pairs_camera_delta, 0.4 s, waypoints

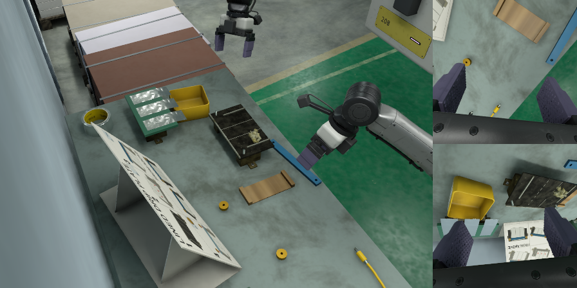R 53 -299 1298, -11 92 38, 83 30 -48, 94. L 238 21 974, -38 61 69, 65 -36 67, 94. Base. Camera 1806, -1 -69 -72

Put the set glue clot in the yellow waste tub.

R: position x=+46 y=+130 z=-67 rotation rx=+9.3 ry=+16.1 rz=+10.2 grip=-18 | L: position x=+1 y=+0 z=+0 | base forward=+1 left=+0 turn_left=+0.0
